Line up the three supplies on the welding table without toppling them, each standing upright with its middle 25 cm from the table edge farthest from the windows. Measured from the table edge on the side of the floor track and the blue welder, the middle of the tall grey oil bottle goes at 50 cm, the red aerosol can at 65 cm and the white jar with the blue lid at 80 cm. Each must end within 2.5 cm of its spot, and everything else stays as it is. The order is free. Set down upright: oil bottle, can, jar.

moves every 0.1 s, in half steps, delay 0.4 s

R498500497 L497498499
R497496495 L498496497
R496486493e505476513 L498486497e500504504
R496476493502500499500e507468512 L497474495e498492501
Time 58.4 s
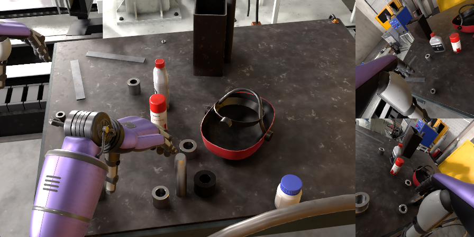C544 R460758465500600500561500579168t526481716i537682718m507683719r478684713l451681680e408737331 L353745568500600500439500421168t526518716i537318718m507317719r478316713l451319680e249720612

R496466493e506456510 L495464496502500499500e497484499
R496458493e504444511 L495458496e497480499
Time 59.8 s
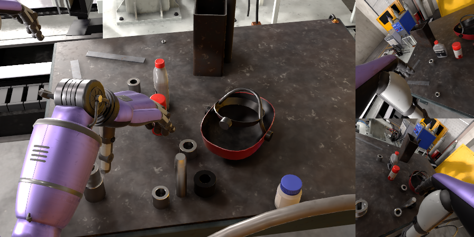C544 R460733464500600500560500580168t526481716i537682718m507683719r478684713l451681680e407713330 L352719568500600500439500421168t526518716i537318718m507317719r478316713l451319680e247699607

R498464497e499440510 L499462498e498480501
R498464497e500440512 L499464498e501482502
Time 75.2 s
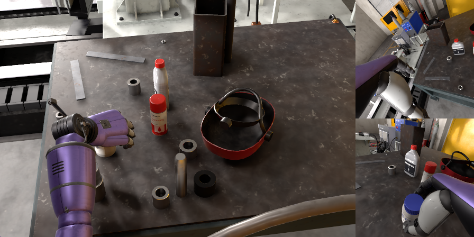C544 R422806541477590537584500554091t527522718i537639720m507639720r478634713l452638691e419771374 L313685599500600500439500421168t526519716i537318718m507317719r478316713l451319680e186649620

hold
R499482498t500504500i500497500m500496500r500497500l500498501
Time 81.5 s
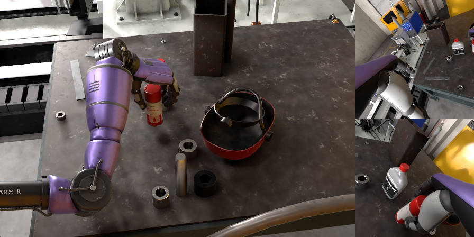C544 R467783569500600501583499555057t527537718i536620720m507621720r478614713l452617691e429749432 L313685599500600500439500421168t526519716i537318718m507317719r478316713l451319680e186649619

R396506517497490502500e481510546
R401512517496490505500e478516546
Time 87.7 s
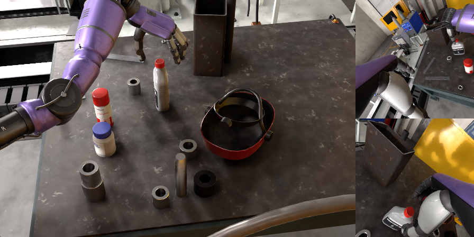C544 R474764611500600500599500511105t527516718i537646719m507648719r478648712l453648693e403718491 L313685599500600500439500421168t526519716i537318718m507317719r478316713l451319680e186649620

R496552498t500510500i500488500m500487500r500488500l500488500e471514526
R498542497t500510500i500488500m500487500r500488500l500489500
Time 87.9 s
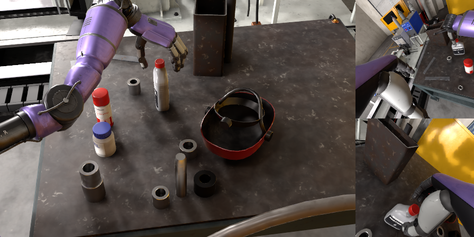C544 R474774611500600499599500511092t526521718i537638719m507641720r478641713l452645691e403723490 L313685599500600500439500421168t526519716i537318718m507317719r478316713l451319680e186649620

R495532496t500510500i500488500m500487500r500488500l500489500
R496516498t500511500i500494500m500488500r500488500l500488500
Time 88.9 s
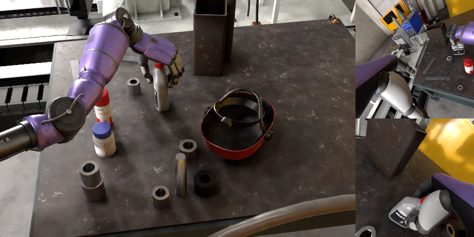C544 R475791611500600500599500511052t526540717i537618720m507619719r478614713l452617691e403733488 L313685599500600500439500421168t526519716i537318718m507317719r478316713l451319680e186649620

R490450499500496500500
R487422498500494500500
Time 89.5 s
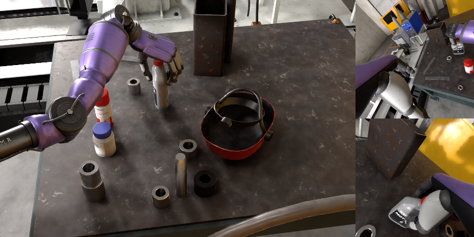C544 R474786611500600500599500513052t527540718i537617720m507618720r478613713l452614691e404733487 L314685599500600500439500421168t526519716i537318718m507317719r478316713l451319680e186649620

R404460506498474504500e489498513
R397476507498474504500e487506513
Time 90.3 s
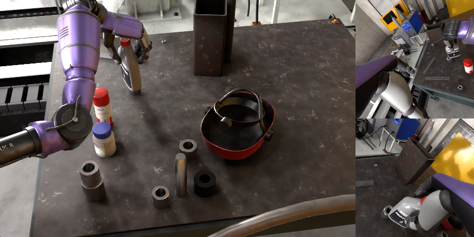C544 R440765614503600502590496544052t527540718i537617720m507618720r478613713l452614691e410733480 L313685599500600500439500421168t526519716i537318718m507317719r478316713l451319680e186649620

R442538504499484505500
R459542501498488504500
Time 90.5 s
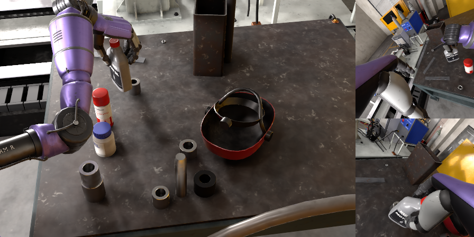C544 R429768615503600501584497553052t527540718i537617720m507618720r478613713l452614691e410737479 L313685599500600500439500421168t526519716i537318718m507317719r478316713l451319680e186649620

R474538499498492504500
R486532499499494505500
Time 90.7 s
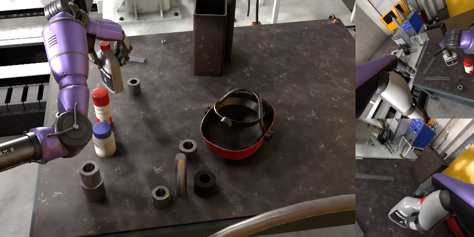C544 R419771615502600501580497560052t527540718i537617720m507618720r478613713l452614691e409740479 L313685599500600500439500421168t526519716i537318718m507317719r478316713l451319680e186649620

R495518499
hold
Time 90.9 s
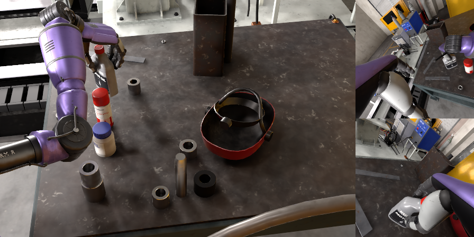C544 R414777616502600501576498565052t527540718i537617720m507618720r478613713l452614691e408744478 L313685599500600500439500421168t526519716i537318718m507317719r478316713l451319680e186649620

hold
hold
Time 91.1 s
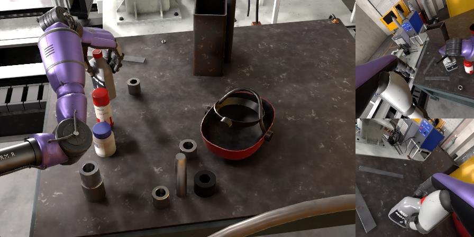C544 R411782616501600500574499567052t527540718i537617720m507618720r478613713l452614691e408747478 L313685599500600500439500421168t526519716i537318718m507317719r478316713l451319680e186649620

hold
hold
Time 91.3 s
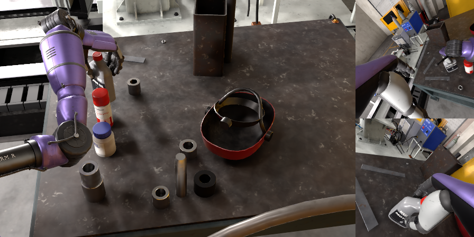C544 R411785616500600500574500567052t527540718i537617720m507618720r478613713l452614691e407749477 L313685599500600500439500421168t526519716i537318718m507317719r478316713l451319680e186649620

R499506498
R496520498
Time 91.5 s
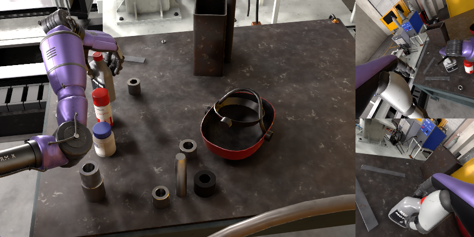C544 R411784616500600500574500567052t527540718i537617720m507618720r478613713l452614691e407749477 L313685599500600500439500421168t526519716i537318718m507317719r478316713l451319680e186649620

R496526498
R498522497
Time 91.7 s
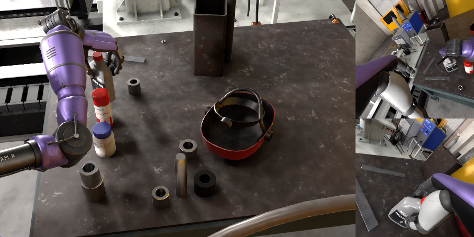C544 R411784616500600500574500567052t527540718i537617720m507618720r478613713l452614691e407749477 L313685599500600500439500421168t526519716i537318718m507317719r478316713l451319680e186649620

R498514497
R498506497
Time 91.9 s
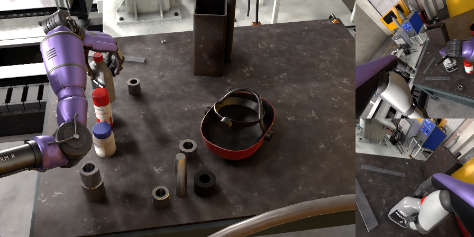C544 R411786616500600500574500567052t527540718i537617720m507618720r478613713l452614691e407749477 L313685599500600500439500421168t526519716i537318718m507317719r478316713l451319680e186649620

Rt499524495
hold
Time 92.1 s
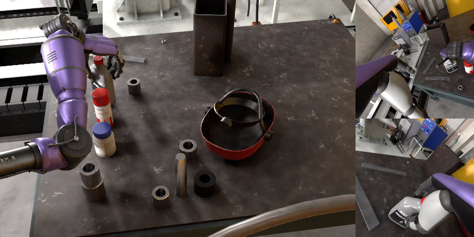C544 R411790616500600500574500567052t527540718i537617720m507618720r478613713l452614691e407751476 L313685599500600500439500421168t526519716i537318718m507317719r478316713l451319680e186649620

hold
hold
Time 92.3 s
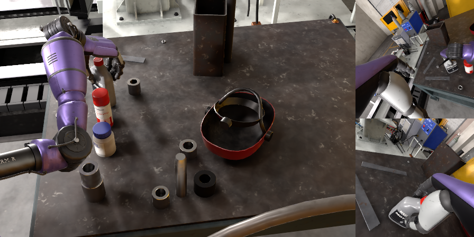C544 R411791616500600500574500567052t527540718i537617720m507618720r478613712l452614691e407753476 L313685599500600500439500421168t526519716i537318718m507317719r478316713l451319680e186649620

R498506497t499518497i499489498m500493498r500498500
R498504497t500506499i500496499m500498499r500499500
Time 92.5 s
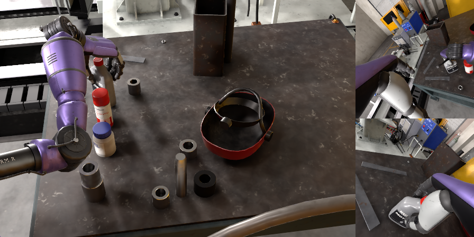C544 R411791616500600500574500567052t527540718i537617720m507618720r478613712l452614691e407753476 L313685599500600500439500421168t526519716i537318718m507317719r478316713l451319680e186649620

Rt500499500i500501500m500501500r500501500l500501500e495496508
Rt500498500i500502500m500502500r500502500l500503500
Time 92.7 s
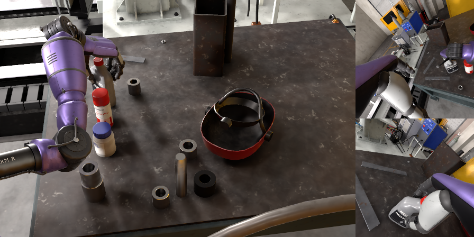C544 R411791616500600500574500567052t527540718i537617720m507618720r478613712l452614691e407753476 L313685599500600500439500421168t526519716i537318718m507317719r478316713l451319680e186649620

Rt500497500i500503500m500503500r500504500l500504500
Rt500496500i500504500m500504500r500505500l500505500
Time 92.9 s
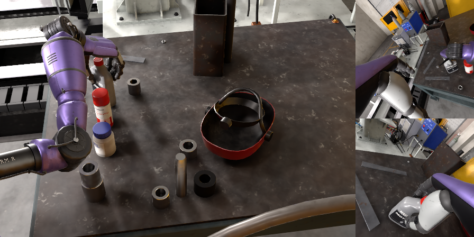C544 R411791616500600500574500567052t527539718i537617720m507618720r478613713l452614691e406753476 L313685599500600500439500421168t526519716i537318718m507317719r478316713l451319680e186649620

Rt500490500i500514500m500514500r500515500l500518500
Rt500484500i500520500m500518500r501516500l500524500
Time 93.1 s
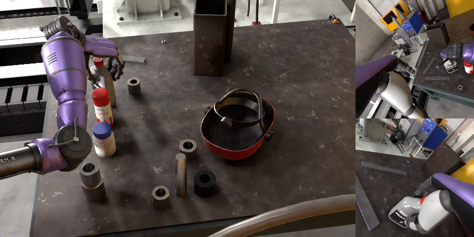C544 R411791616500600500574500567055t527538718i537618720m507619720r478614713l452614691e407752476 L313685599500600500439500421168t526519716i537318718m507317719r478316713l451319680e186649620

R497492499t500478500i500525500m500518500r501525500l500531500
R499480498i500519499m500519499r500519501l501519500
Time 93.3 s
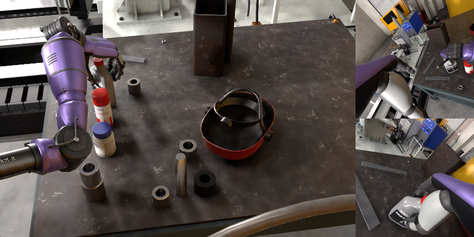C544 R411792616500600500574500567058t527537718i537620720m507621720r478616713l452617691e407752476 L313685599500600500439500421168t526519716i537318718m507317719r478316713l451319680e186649620

R498462497t500492500r500517500
R497440495l500504499
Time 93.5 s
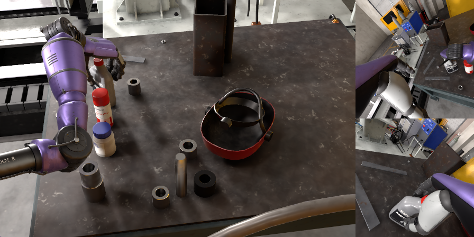C544 R411792616500600500574500567072t527531718i537629720m507629720r478625713l451628692e407752475 L313685599500600500439500421168t526519716i537318718m507317719r478316713l451319680e186649620

R494422494
R494408490
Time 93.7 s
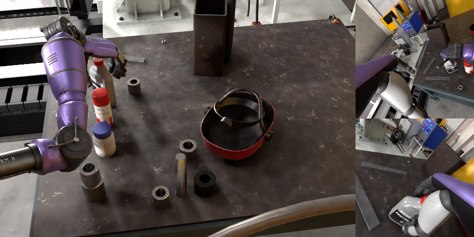C544 R411791616500600500574500567101t527516718i537645720m507641720r479640713l451649692e407752475 L313685599500600500439500421168t526519716i537318718m507317719r478316713l451319680e186649620

R491402482l500501500e500450523
R488404472e503452517
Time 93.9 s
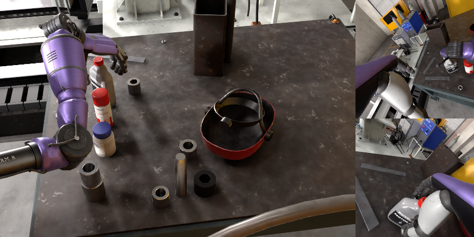C544 R411786616500600500574500567113t527512718i537652719m507651719r478650713l452652692e407751476 L313685599500600500439500421168t526519716i537318718m507317719r478316713l451319680e186649620

R485412463e503460510
R481424456
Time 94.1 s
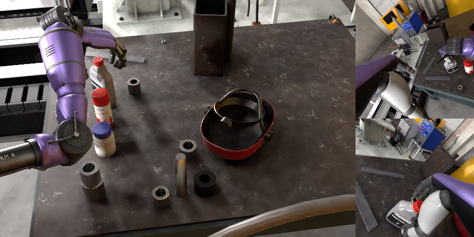C544 R411777615500600501574500567114t527512718i537652719m507652719r479652713l452655691e408747477 L313685599500600500439500421168t526519716i537318718m507317719r478316713l451319680e186649620

R481438453
R483450456
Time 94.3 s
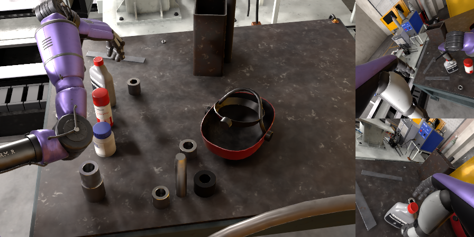C544 R410767613500600501574499567114t527512718i537652719m507652719r479652713l451656691e409742478 L313685599500600500439500421168t526519716i537318718m507317719r478316713l451319680e186649620

R484458461
R485466467
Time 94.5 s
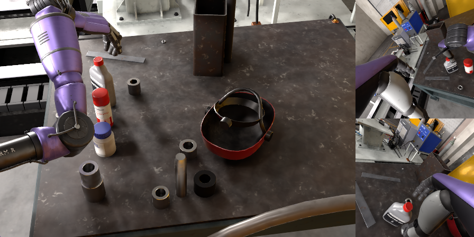C544 R408758609500600502574499567114t527512718i537652719m507652719r479652713l452656691e411738477 L313685599500600500439500421168t526519716i537318718m507317719r478316713l451319680e186649620

R487474475
R495486487
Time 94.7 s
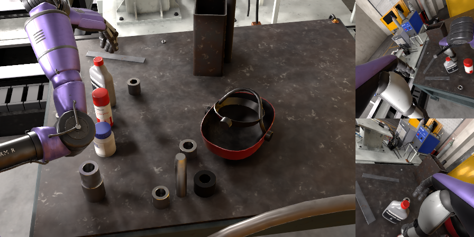C544 R406752604501600502574498567114t527512718i537652719m507652719r479652713l452656691e412736476 L313685599500600500439500421168t526519716i537318718m507317719r478316713l451319680e186649620

hold
hold
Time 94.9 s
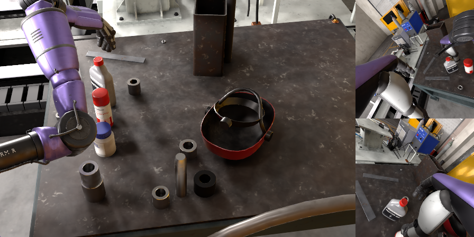C544 R404747600500600502574498567114t527512718i537652719m507652719r479652713l452656691e413735475 L313685599500600500439500421168t526519716i537318718m507317719r478316713l451319680e186649620

hold
hold
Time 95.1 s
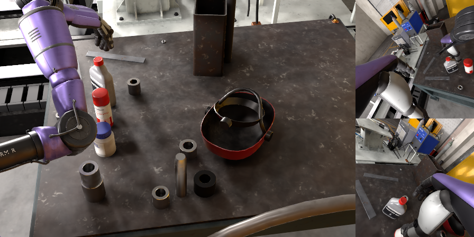C544 R403745598500600502574498567114t527512718i537652719m507652719r479652713l452656691e414734474 L313685599500600500439500421168t526519716i537318718m507317719r478316713l451319680e186649620

hold
hold
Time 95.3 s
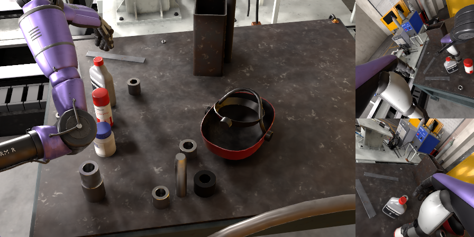C544 R404745598500600501574500567114t527512718i537652719m507652719r479652713l452656691e414733475 L313685599500600500439500421168t526519716i537318718m507317719r478316713l451319680e186649620

hold
hold
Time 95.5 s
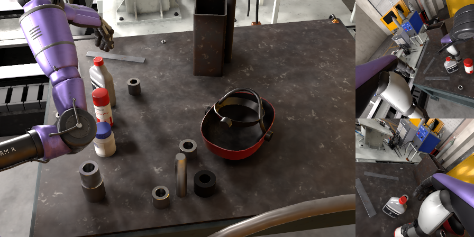C544 R404745598499600500574500567114t527512718i537652719m507652719r479652713l452656691e414733475 L313685599500600500439500421168t526519716i537318718m507317719r478316713l451319680e186649620

hold
hold
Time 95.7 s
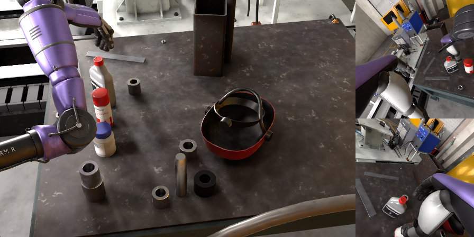C544 R404745598500600500574500567114t527512718i537652719m507652719r479652713l452656691e414733475 L313685599500600500439500421168t526519716i537318718m507317719r478316713l451319680e186649620

hold
hold
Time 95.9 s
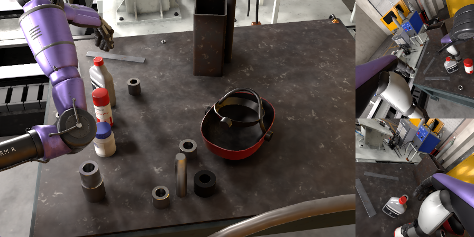C544 R404745598500600500574500567114t527512718i537652719m507652719r479652713l452656691e414733475 L313685599500600500439500421168t526519716i537318718m507317719r478316713l451319680e186649620

hold
hold
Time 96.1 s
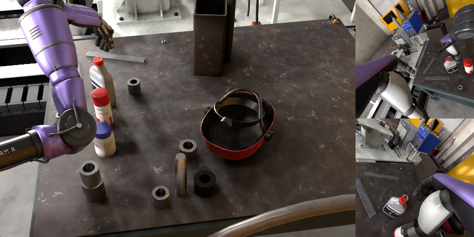C544 R404745598500600500574500567114t527512718i537652719m507652719r479652713l452656691e414733475 L313685599500600500439500421168t526519716i537318718m507317719r478316713l451319680e186649620

hold
hold
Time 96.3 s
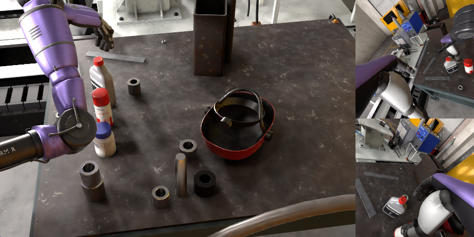C544 R404745598500600500574500567114t527512718i537652719m507652719r479652713l452656691e414733475 L313685599500600500439500421168t526519716i537318718m507317719r478316713l451319680e186649620

hold
hold
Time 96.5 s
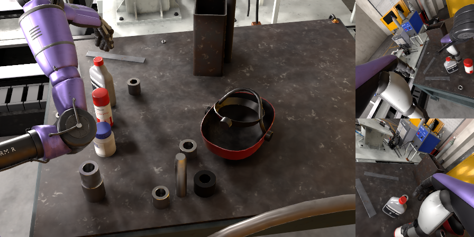C544 R404745598500600500574500567114t527512718i537652719m507652719r479652713l452656691e414733475 L313685599500600500439500421168t526519716i537318718m507317719r478316713l451319680e186649620

done
